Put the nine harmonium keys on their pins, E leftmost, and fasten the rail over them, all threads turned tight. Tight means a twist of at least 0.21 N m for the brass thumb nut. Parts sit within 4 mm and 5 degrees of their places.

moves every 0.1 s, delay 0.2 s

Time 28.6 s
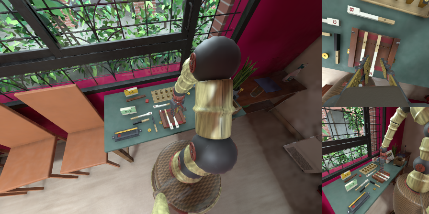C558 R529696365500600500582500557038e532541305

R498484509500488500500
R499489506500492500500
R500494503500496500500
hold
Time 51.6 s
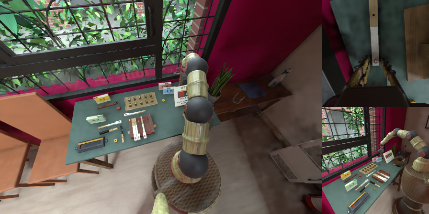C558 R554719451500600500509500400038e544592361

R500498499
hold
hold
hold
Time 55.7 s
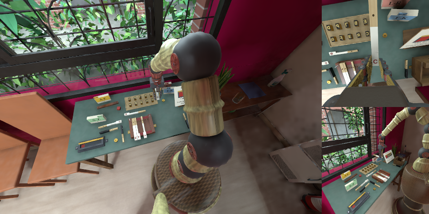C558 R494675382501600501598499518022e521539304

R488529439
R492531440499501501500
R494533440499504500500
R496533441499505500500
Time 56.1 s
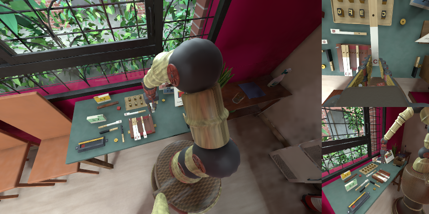C558 R484686356500600500594499533022e518538294

R497531445499504501500
R498527452499504501500
R499519466499503501500
R500511479499503501500
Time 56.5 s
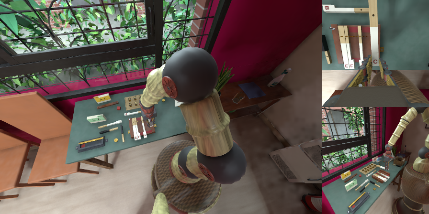C558 R482698336501600500596499528022e515540291

R500505489
R500503493
hold
hold
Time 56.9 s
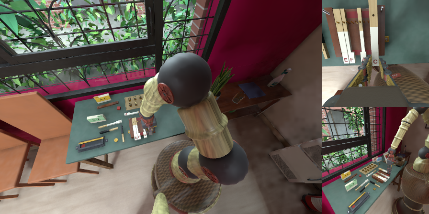C558 R481704326500600499597500525022e512541290

hold
hold
hold
R502498500501500500500
R503499500
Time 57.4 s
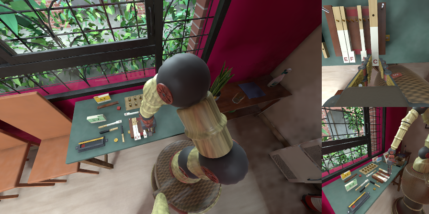C558 R481704325500600499597500525022e512541290

hold
R502499500
hold
hold
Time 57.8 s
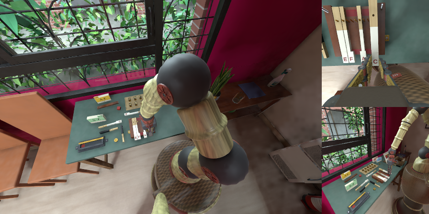C558 R482704325500600500597500525022e512541290

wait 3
R501500500
R501501500
R501503500
R501504500
R501505499
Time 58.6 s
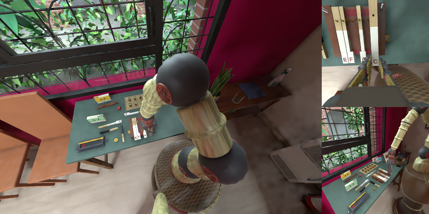C558 R482705326500600500597500525022e512542291

R501504499
R501504499
R501504500
R501505500
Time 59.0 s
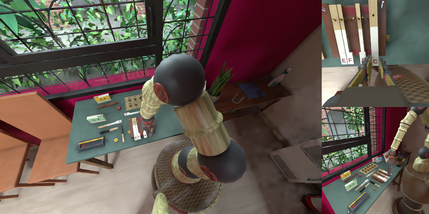C558 R482707325500600500597500525022e511543292

R501504500
R502504499
R502504499
R502505500
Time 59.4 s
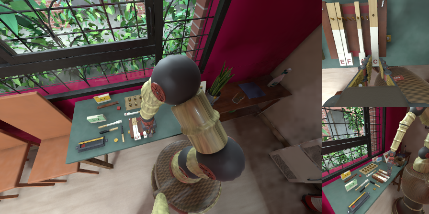C558 R482710325500600500597500525022e509545294

R501505500
R501503500
hold
hold
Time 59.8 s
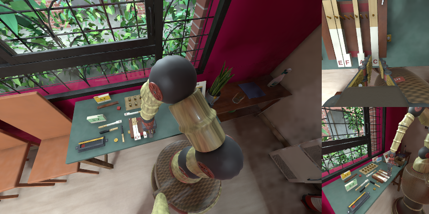C558 R482712325500600500597500525022e508546296

R501499499500500500510
R501499500500500500506
hold
hold
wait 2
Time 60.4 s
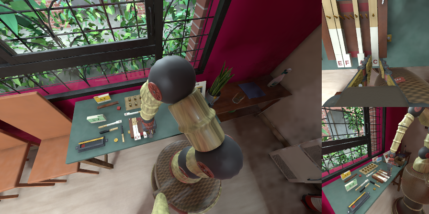C558 R482713326500600500597500525030e507546296

R501498499
hold
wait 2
R501490500500500500504
R501483500
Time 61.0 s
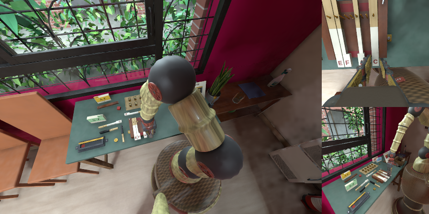C558 R482713325500600500597500525028e507546296

R498481501500498500500
R494486501500496500500
R484491504500492500500
R475495507500487500500
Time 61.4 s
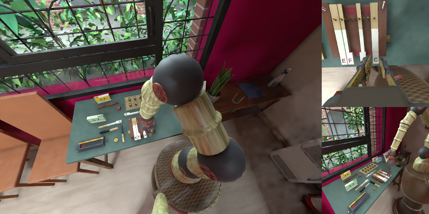C558 R481707326500600500596500526028e510543293

R464498510499481500500
R456498513499477500500
R447497516500473501500
R440497517500469501500
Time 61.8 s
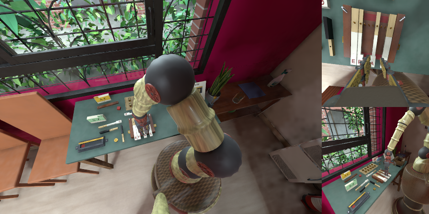C558 R469706329501600499589499545032e506544294

R436497517500467501500
R435496518500466501500
R435496519500466501500
R435496519500466501500
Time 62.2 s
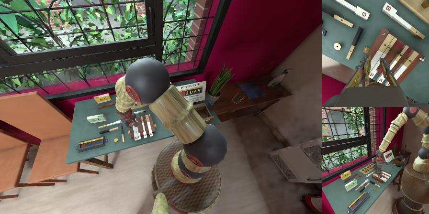C558 R442705337501600500557500582032e490551299

R435497518500466502500
R437497518500467502500
R442499517500469502500
R451503514501472501500
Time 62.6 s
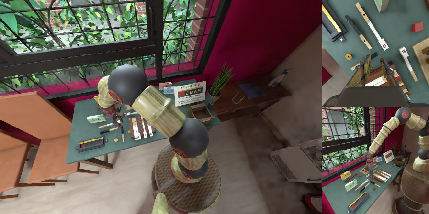C558 R419705344501600499519500598032e480557303

R467511509501476501500
R481516505500480501500
R493517503500485502500
R499512501500491502500
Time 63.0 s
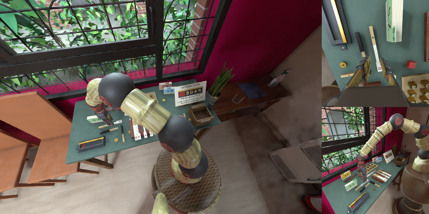C558 R401709349502600500479501598032e467569307

R502506500501496501500
hold
hold
hold
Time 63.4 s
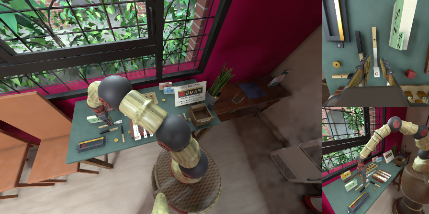C558 R400713350500600500470500596032e465571308

hold
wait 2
R500503499500499500500
R499508499
R499511499
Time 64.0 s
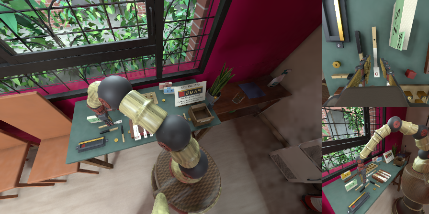C558 R400713350500600500471500596032e465571308

R500509500500500501500
R501504500
hold
R501498499
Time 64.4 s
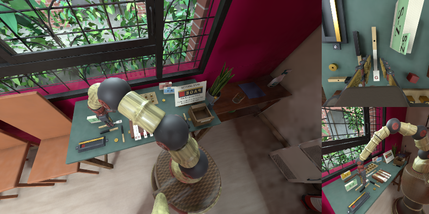C558 R399718350500600500470500595032e464574309

R501499499500500500476
hold
hold
hold
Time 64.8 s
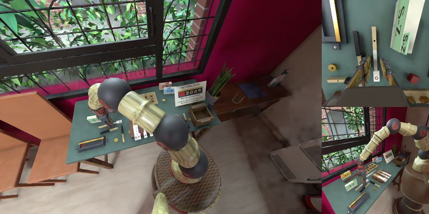C558 R399718350500600500470500595031e463575309

hold
hold
hold
hold
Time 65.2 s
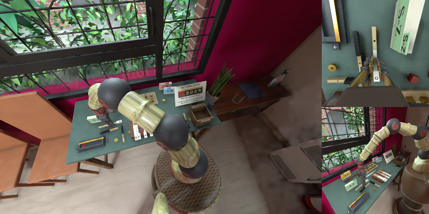C558 R399718350500600500470500595012e463574309

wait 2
R502491500500501500500
R502485500500503500500
R502477499500508500500
R505475498500513500500
R515477497500518500500
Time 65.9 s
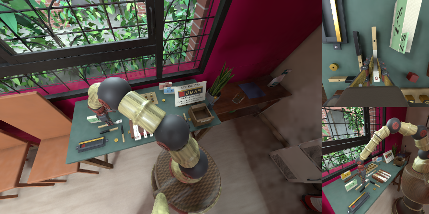C558 R399715350500600500471500596012e465573309

R527482495500522500500
R541486493499526499500
R549486491499530499500
R556486489499533499500
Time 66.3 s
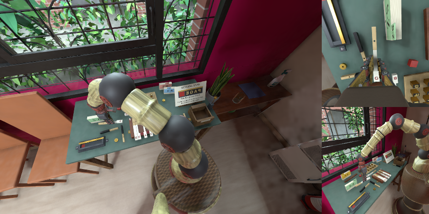C558 R406707348500600500499500600012e473563306

R558486488500534499500
R560486488500535499500
R560486489499535498500
R559486489499535498500
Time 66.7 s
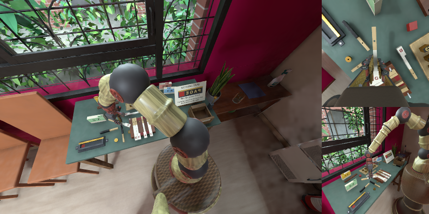C558 R425702344500600500537500593012e483555302

R557487489499534498500
R551492490499532499500
R542498492499529499500
R528508495499525499500
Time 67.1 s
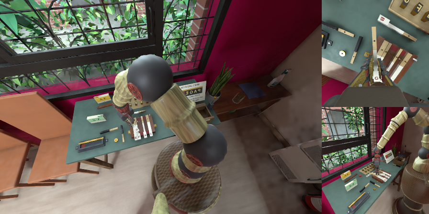C558 R450697339501600499580500560012e500545296

R516514497499520499500
R507514498500514499500
R504509499500508500500
R502504499500504500500
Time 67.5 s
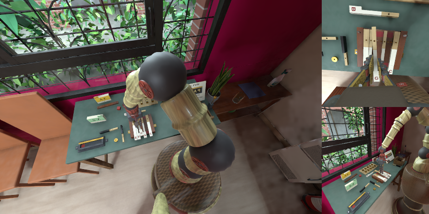C558 R459701337501600497595500531012e501546298

R502502499500502500500
hold
hold
hold
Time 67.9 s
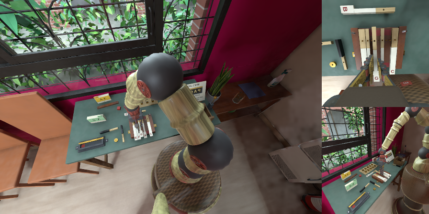C558 R460703337501600497597500525012e501546298

R502498500
hold
hold
hold
hold
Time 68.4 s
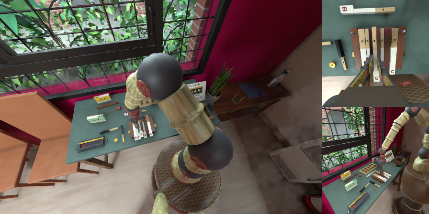C558 R460703337501600497597500525012e501546298

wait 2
R501500500500501501500
R501502499
R502504499
R502504499
R501504500
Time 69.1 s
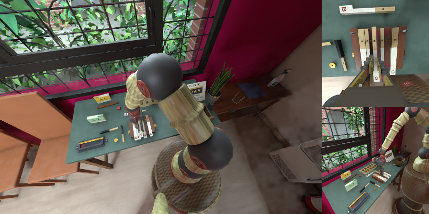C558 R460704337500600497597500525012e501547299

R501504500
R501504500
R501504500
R501503500
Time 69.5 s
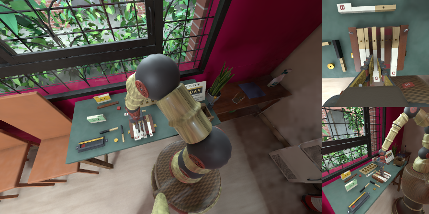C558 R460707337500600497597500525012e499548300

R501504500
R501504499501500500500
R502505499502500501500
R502504498503500501500
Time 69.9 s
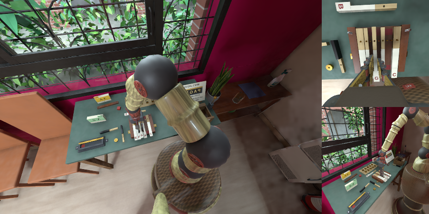C558 R460709337500600497597500524012e498550301

R502502499
hold
hold
hold
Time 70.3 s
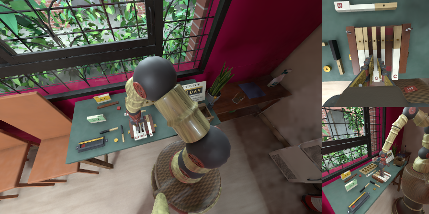C558 R460711337500600500597500524012e498550301

R501498499500500500510
R501498499500500500505
hold
hold
hold
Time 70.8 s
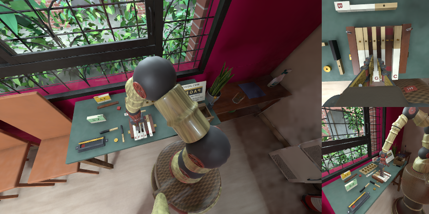C558 R460711337500600500597500524013e498550301

hold
hold
hold
hold
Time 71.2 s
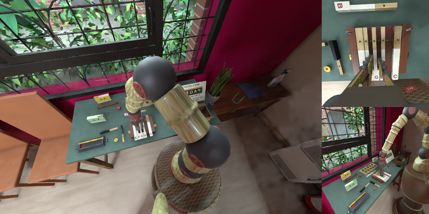C558 R460711337500600500597500524017e498550301

hold
R501492500
R501485500500501500515
R501481501501506500500
R500484503500511500500
R495488511500515500500
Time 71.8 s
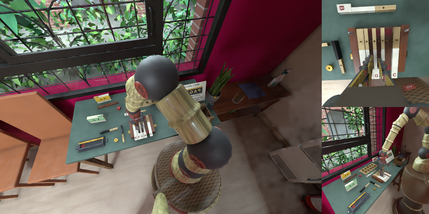C558 R460706337500600500598500522017e500547299

R489491521500519500500
R485493529500525500500
R482493534500529500500
R480492538500533501500
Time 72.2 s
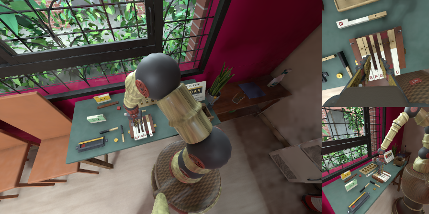C558 R457703343500600500600500501032e499547300

R479491539500534501500
R479491540500535501500
R479492540501535500500
R481498535501535500500
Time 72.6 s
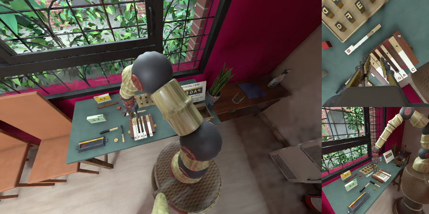C558 R449701358500600500590500457032e496551307

R484505530501535500500
R489514522500533501500
R493519515500530501500
R497522507501525501500
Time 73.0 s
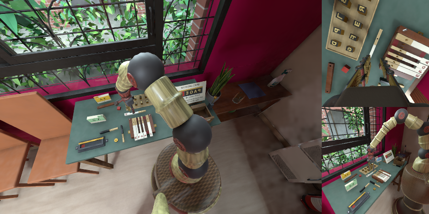C558 R441702373500600499555499416032e490558316

R499520503501520501500
R500516500501515501500
R501510499500510500500
R501504500
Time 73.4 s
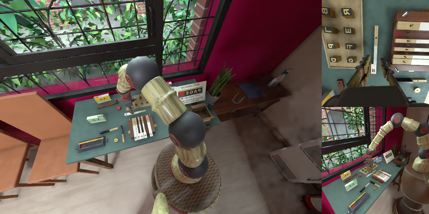C558 R440710375500600499530499404032e487563320

hold
R501499500501500501500
hold
hold
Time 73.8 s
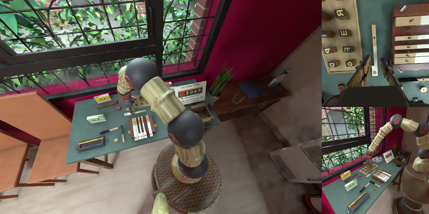C558 R440713375500600500524500403032e486565321

hold
hold
R502498499
hold
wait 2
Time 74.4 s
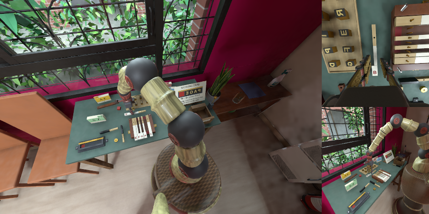C558 R440713375500600500524500403032e486565321

R504503501
R507508502500499499500
R508511501
R506510501
R504506500
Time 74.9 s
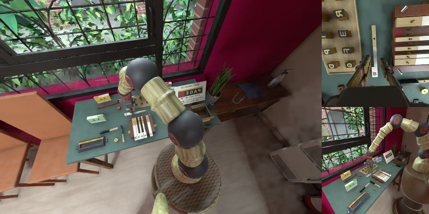C558 R441715375500600500524500403032e486566322

hold
hold
R501498499500500501476
hold
